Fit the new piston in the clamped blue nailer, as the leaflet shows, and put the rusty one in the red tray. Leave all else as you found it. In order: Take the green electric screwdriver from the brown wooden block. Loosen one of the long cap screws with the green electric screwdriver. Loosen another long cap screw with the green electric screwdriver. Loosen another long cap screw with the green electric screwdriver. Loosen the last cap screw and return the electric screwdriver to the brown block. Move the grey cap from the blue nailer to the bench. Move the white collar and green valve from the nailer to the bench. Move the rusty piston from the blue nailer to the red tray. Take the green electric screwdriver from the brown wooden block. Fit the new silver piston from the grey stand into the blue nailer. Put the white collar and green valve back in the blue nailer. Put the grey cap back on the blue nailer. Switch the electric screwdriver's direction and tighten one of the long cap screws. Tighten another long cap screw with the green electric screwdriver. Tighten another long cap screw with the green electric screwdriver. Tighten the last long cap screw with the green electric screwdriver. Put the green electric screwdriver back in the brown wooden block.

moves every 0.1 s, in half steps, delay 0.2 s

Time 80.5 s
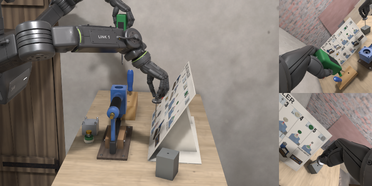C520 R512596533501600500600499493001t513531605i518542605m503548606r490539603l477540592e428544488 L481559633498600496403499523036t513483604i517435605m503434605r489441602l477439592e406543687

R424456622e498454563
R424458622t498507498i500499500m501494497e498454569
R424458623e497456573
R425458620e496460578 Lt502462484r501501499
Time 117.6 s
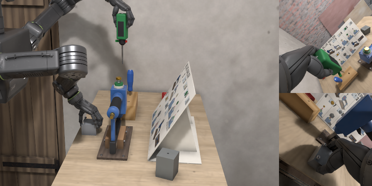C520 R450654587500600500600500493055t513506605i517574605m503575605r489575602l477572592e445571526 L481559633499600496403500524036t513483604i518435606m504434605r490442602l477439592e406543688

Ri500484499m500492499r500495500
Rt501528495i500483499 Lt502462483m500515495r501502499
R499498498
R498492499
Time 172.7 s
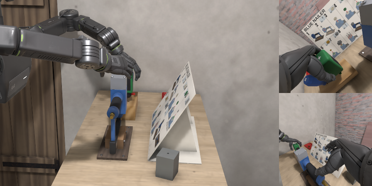C520 R479581533486568572594486531068t513499604i518580605m504580605r490580602l476581589e398540461 L488615632501600496401501515062t513498604i517424606m504423605r490423602l477422591e413563692

L477398492
L452410484e480470501
L422428474
L406446468
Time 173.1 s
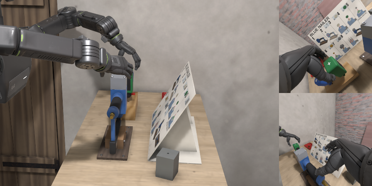C520 R479581533486568572594486531068t513499604i518580605m504580605r490580602l476581589e398540461 L486601631501600496401501515062t513498604i517424606m504423605r490423602l477422591e411559692

L411462469
L432476477
L459488486
hold
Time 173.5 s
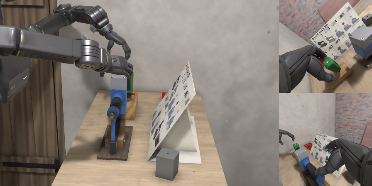C520 R479581533486568572594486531068t513499604i518580605m504580605r490580602l476581589e398540461 L473592626501600496401502515062t513498604i517424606m504423605r490423602l477422591e406558694

hold
L496500499
hold
hold
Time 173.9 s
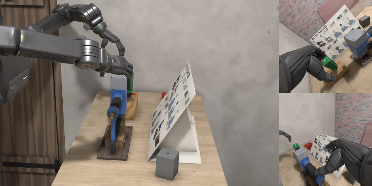C520 R479581533486568572594486531068t513499604i518580605m504580605r490580602l476581589e398540461 L470591625501600496401501515062t513498604i517424606m504423605r490423602l477422591e406558694

hold
hold
hold
hold
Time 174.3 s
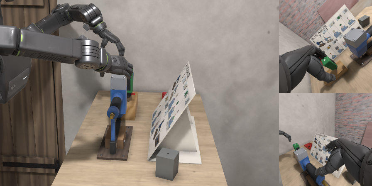C520 R479581533486568572594486531068t513499604i518580605m504580605r490580602l476581589e398540461 L470591625500600496401501515062t513498604i517424606m504423605r490423602l477422591e406558694

hold
hold
hold
hold
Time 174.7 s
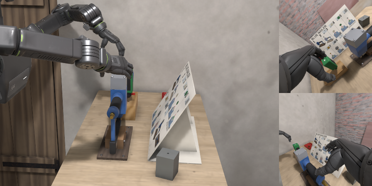C520 R479581533486568572594486531068t513499604i518580605m504580605r490580602l476581589e398540461 L470591625500600496401501515062t513498604i517424606m504423605r490423602l477422591e406558694

done
